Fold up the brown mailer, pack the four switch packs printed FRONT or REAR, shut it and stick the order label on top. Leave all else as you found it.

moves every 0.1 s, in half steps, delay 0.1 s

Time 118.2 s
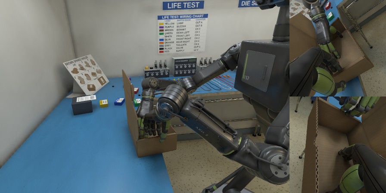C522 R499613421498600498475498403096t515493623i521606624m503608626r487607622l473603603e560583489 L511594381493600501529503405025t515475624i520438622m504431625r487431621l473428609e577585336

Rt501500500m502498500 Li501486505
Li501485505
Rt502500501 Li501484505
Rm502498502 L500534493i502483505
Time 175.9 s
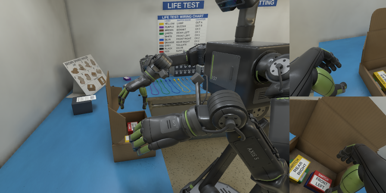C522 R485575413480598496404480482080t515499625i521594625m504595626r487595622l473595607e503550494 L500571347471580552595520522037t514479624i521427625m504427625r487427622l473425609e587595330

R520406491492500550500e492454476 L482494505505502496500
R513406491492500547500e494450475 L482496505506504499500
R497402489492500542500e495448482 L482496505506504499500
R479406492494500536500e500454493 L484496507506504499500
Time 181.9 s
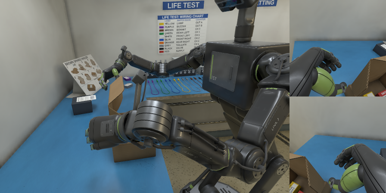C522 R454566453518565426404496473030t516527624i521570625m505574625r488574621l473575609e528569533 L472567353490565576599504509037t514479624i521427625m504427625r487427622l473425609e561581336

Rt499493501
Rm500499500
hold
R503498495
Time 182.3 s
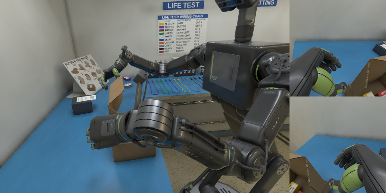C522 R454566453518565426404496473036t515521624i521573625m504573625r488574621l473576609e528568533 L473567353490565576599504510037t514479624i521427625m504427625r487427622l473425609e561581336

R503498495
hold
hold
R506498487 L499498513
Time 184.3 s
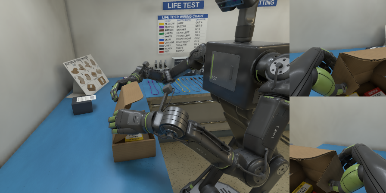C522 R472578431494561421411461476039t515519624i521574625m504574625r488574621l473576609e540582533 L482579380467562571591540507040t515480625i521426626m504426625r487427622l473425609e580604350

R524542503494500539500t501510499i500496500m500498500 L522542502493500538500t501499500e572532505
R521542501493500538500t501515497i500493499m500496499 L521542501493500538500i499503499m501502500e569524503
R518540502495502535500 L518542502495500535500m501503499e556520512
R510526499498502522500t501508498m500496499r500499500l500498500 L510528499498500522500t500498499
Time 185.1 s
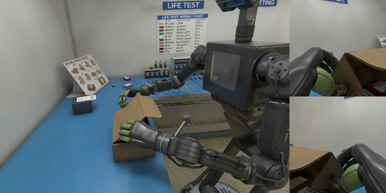C522 R477586432475552418428433479027t514528623i521570625m504571625r488569622l473568609e553590534 L486588380449552569575567505039t515481624i521427625m505426625r487427622l473425609e595610353

R498500518t500499500i501500500 Lt501485497i500506499m499504499
R499494547t500501500i501500500m500501500l500501500 Lt502484497i500507499
R509474550509506494500t500500499i500502500m500502500r500503500l500503500e514462542 Lt501491498i500505499r500503499
R522450528522516483500t500497500i499504500m500505500r500505500l500505500e510490514 Lt501497500m500504499l500502500
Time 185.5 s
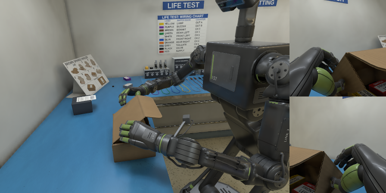C522 R476586438475553419427435479029t514527624i522571625m504572625r488569622l473568609e553586539 L485588380449552569575566505026t515470622i521429625m504427625r487432622l473429609e595610353

R530436509531524477500t500483501i499515500m500514500r500516500l500518500e483496494 Lt501503501i500502500m500503500
R531430496532526475500t501480501i500515500m500514500r500517500l500517500e440478486 Lt501504501i500501500m500502500
R529434488532526475500i500512500r500514500e406464474 Lt501505501r500499500
R528444478534524476500t501492500 Lt501505501i500501500
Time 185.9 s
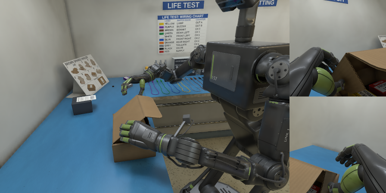C522 R482573440474573437415452480060t514511624i521585625m504586625r488585622l473586609e549582539 L485588380449552568575566505029t514472623i521429625m504427626r487433621l473431609e595610353

R527456465535520477500
R527466453537516479500 Li499500500m500502500
R526474436539512480500t500499500 Lt502502501
R525484419541508481500e395430356 Lr500499500
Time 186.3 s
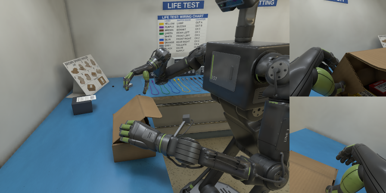C522 R488566432480590461406472483067t515506624i521588625m504588625r488589622l473588609e523577520 L485588380449552568575566505032t514475624i521428625m504427626r487432621l473431609e595610353

R524490409542508482500e410402365
R521492414540508485500e435384381 Lt501501500i501500500
R521504426534506488500e461402404 Lm500502499
R517520442524504492500e482436432 L503498499
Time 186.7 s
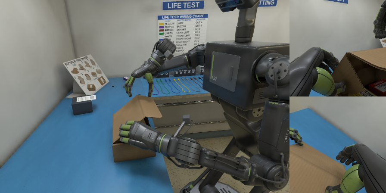C522 R493566413492599493402491483068t515505624i521588625m504588625r488589622l473588609e503553487 L485588380449552569575566505034t514477624i521428625m504427626r487431621l473431609e595610353

R513536464512502496500e492466467 L503488476497502498500t501501500r500499500
R509542482e498488496 L501476446492508497500
R504528493499500502500e500498504 L472472447473524502500
L439472466451542510500t501502500i499500500m500499500r500496500l500494500
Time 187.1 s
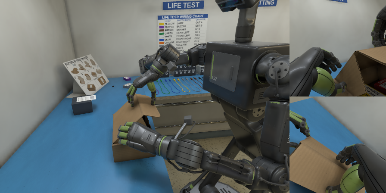C522 R495573408494600499402494484068t515505624i521588625m504588625r488589622l473588609e502549482 L485586372453556568576565498034t515478624i521428625m504429625r487430621l473431609e594608348

L420474480441550515500t500502500
R501500503 L423480491440552517500i500499500l500495500
L433498512437552517500
L444520536438550515500
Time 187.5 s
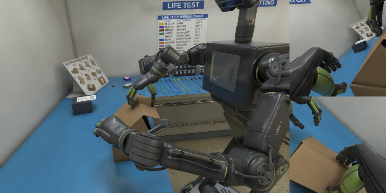C522 R495574407494600499402493484068t514504624i521588625m504588625r488589622l473588609e502549482 L469583368469579553557560444037t515479624i521427625m504428625r487427621l473425609e568589337

Rt501501500 L453540556442546513500
L462548564448544512500
Rt501501500 L477552559459534509500
L496550547474520507500
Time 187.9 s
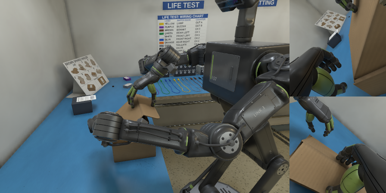C522 R495574408493600499402493484068t515505624i521588625m504588625r488589622l473588609e502549482 L459593378475593527527534410037t515479624i521427625m504427625r487426621l473425609e548572344

L510546537487510506500
L519538526
L516522515500500500500
Rt501501501
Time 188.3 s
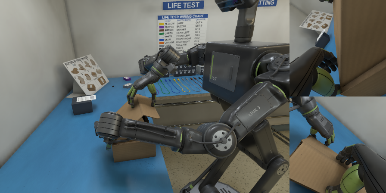C522 R495574408493600499402493484068t515505624i521588625m504588625r488589622l473588609e502549482 L461603385474594520520526406037t515479624i521427625m504427625r487426621l473425609e548574348

hold
Lt501500500
hold
Lt502500500
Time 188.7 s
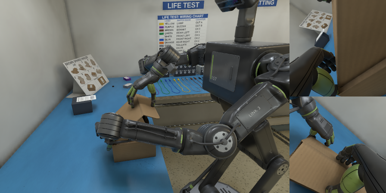C522 R495573408494600499402493484067t515505625i521588625m504588625r488589622l473588609e502549482 L461603385475594521520526406037t514479624i521427625m504427625r487426621l473425609e548575348

R502498501
R501498503
Rt500501499
Lt502499501i500501500
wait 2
R504504500498500518500t500507500i500494500m500495500r500495500l499495500e496486510
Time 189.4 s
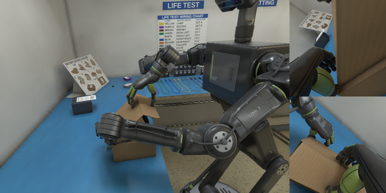C522 R495573408494600499402493484068t516505624i521588625m504588625r488589622l473588609e502549483 L461603385475595521520526406037t515480625i521427625m504427625r487426621l473425609e548575348

R504510500494500536500e494462513
R503514502492500542500m500495500r500495500l500496500e496464507
R503516502493500541500t500506500i500501500m500501500r500495500e498490499
R500514500494500539500t500506500l500499500e500506488 Lt502499499
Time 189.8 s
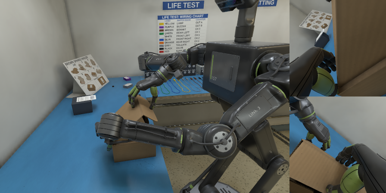C522 R494575408473596495405473484061t515508624i521584625m504584625r488584622l472583609e501543484 L461603385475594521520526406037t515479625i521428625m504427625r487426621l473425609e548575348

R497514501494500536500t500508500i500496500m500498500r500495500l500498500e501508487
R500512500494500532500t500508500i500494500r500498500l500499500 Li500499500
R502506501496500526500m500496500
R502506501498500515500t500507500i500496500m500497500l500497500 Lt501501500
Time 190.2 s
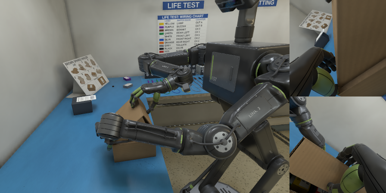C522 R493578407447584491417446486053t515513624i521581625m504583625r488580622l473581609e501544480 L461603385475595521520526406036t515478624i521428625m504427625r487426621l473425609e548575348

R500502500t500508500i500495500m500497500l500496500 L503498502
Rt500509500i500494500m500496500
Rt500506500i500495500m500497500l500498500
hold
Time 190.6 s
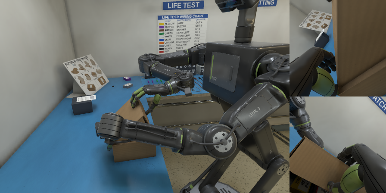C522 R493578407443582490419442486050t515515625i521580625m504581625r488580622l473578609e501545480 L461603385475595521520526406036t515479624i521427625m504427625r487426621l473425609e548575348

R502504501499500509500r500499500
R503508499497500519500t500506499e499458471 Lt501501501
R501510498495500523500e502402444
R497504498497500524500e513376423
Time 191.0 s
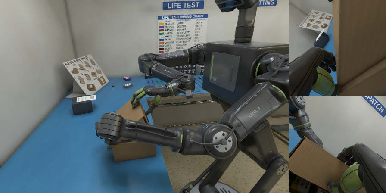C522 R493579407438578489424437487049t515515625i521579626m504580625r488580622l473577609e501542478 L461603385475595520520526406037t515479624i521427625m504427625r487426621l473425609e548575348

R496502500497500519500r500499500e523402427
R496500500499502513500e522436443 Li501500501
Rt501504500e515468465
R500500500t501506500i500496500m500497500r500499500 Lt502499500
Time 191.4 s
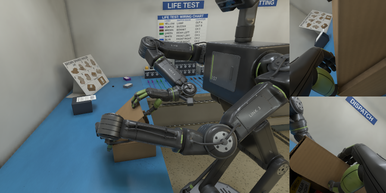C522 R492580407427567488434426489045t515517624i521577626m504579625r488579622l473577609e505520462 L461603385475594521520526406038t515480625i521426626m504427625r487426621l473425609e548575348

R506508502500500500500e510490480 Li500501500
R512516503e519484462
R517522503t501506499i500495499m500497499r500499500e522486454 Li500502499
R515522502m500496499e519492458
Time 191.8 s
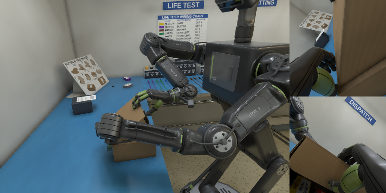C522 R493581408427567487434426489044t515518624i521577626m504578625r488579622l473577609e507518458 L461603385475595521520526406038t515480625i521427626m504427625r487426621l473425609e548575348

R513522501e507502474
R512518503500500496500e504510486 Lt501499499
R512518503
R511518502502500494500
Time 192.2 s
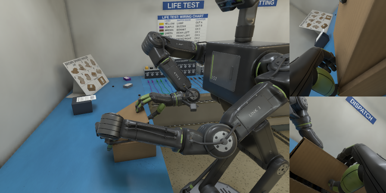C522 R496585408427567487433426489042t515519624i521576625m504577625r488578622l473577609e510517452 L461603385475594521520526406036t515479625i521428625m504427625r487426621l473425609e548575348

R507512500
R504504500 Li500499500
hold
R502500501 Lt500500501
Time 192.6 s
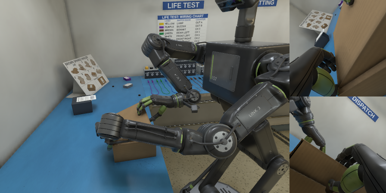C522 R497588408429569488432428488042t515519624i521576625m504577625r488578622l473577609e509519451 L461603385475594521520526406036t515478624i521428625m504427625r487426621l473425609e548575348

Rm500498500r500499500
R502500501503502488500t500502500i500499500m500499500
R503498502504502474500t500499500i500501500m500501500r500501500l500501500e480494551
R503498502504500467500t500499500r500501500 Lt501500500
R503500502505498465500 L502496501
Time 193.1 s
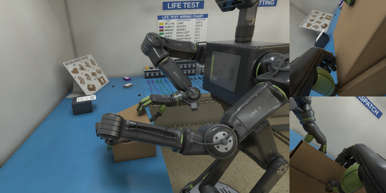C522 R498588408438578490423437488043t515519624i521577625m504578625r488578622l473577609e507518459 L461603385475594521520526406036t515479625i521427625m504427625r487426621l473425609e548575348

R506500502507500467500 L497474489t501501500
R506500502507500467500 L491446473
R504502500505500465500 L501430458504490498500
R503504502505500465500 L516430449508478491500
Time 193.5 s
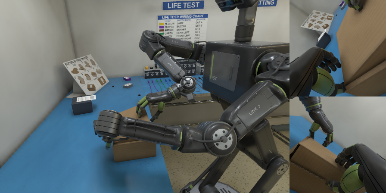C522 R499589409459591494410459485045t515518624i521578625m504579625r488578622l473578609e505514469 L460596381474594521521527406037t516479625i521427625m504427625r487426621l473425609e547570346

R503510502505500465500e499490539 L537440441514464485500t499500500
R504516500506500468500e497498531 L557452439521452482500
R506522502503500476500m500497500e495514518 L567462438524448480500
R504526500501500487500 L568460441524448477500
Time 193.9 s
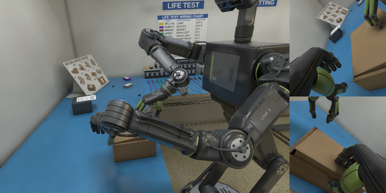C522 R500592409482598497403482484045t515518624i521577625m504580625r488578622l473578609e504514476 L469584368478594525550533420037t515480625i521427625m504427625r487426621l473425609e559577333

R503520502502500494500 L575466445521446478500
R502506504m500497499 L584472449516444479500
R503474514498500511500 L592482459506446483500
R505440529495500523500m500498500 L595490470498452485500
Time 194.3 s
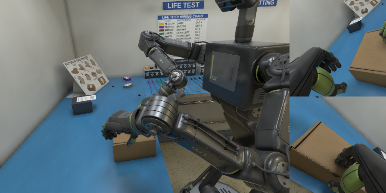C522 R501595409486599498402486484044t515518624i521577625m504578625r488578622l473578609e504516476 L483578358481593530579533448037t515480625i521427625m504427625r487426621l473425609e573582325

R505416536494500532500t500499500m500500501l500502500e516444520 L568496486497468489500
R506412539494500532500t500498500m500501501e526430514 L529496499
R502440527496500521500e521450508
R500476512499500509500
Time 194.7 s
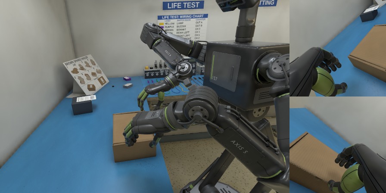C522 R501580415467594494407466484044t515518624i521577625m504576625r488578622l473579609e508505479 L497577353481595525591526468037t515480625i521427625m504428625r487426621l473425609e586583318

Rm500501500
hold
hold
B500500491
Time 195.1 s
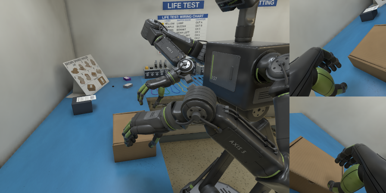C522 R501577416463593494409463484045t515517624i521577625m504577625r488578622l473580609e509503480 L497578353482595525591526468037t515480625i521427625m504427625r487426621l473425609e585583319

B501500475
B502500457
B502499449
B502499451
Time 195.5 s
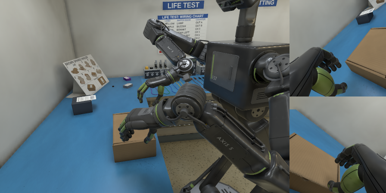C522 R500577423463593497408462491045t515517624i521577625m504577625r488578622l473580609e512503486 L492577361483595526588526461037t515480625i521427625m504428625r487426621l473425609e577583320

B502499463
B501500482
L504498498
hold
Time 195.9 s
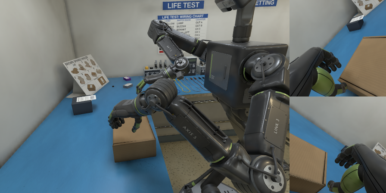C522 R498577436463593500407463501045t515517624i521577625m504577625r488578622l473580609e517503496 L483577375487595528584526452037t515480625i521427625m504427625r487426621l473425609e564583324

hold
hold
R500500504
hold
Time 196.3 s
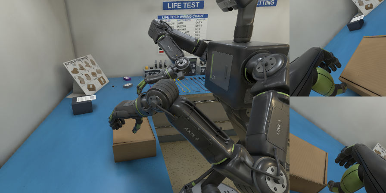C522 R499577435463593501407463501045t515517624i521577625m504577625r488578622l473580609e517503496 L484578373487595528584526452037t515480625i521427625m504428625r487426621l473425609e564583324

hold
hold
R470484510498502499500t500503500i500497500m500497500r500497500l500497500
R435468521497504498500t500509499i500496500
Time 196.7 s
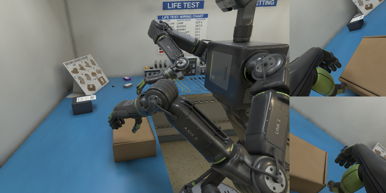C522 R499577435463593501407463501045t515517624i521577625m504577625r488578622l473580609e517503496 L483578374487595528584526452037t515480625i521427625m504427625r487426621l473425609e564583324

R411454536495504497500t500502500i500498500e525486580
R401448544492500497500t501512498i500494499m500497499e532488584
R399446552491498499500t500497501i501500500m499500500e534498585
R400450558491494499500e533510582
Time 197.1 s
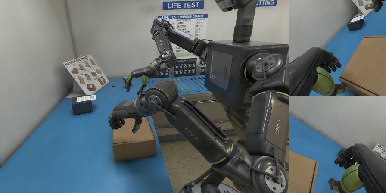C522 R481569441465594498406465504036t515523624i521573625m504574625r488575622l473577609e522500511 L483578374487595528584526452037t515480625i521427625m504427625r487426621l473425609e564583324

R404464562491488499500i500503501e531520579
R413484563491484499500e525528565
R422508560494478498500m501500500
R434526553497474501500
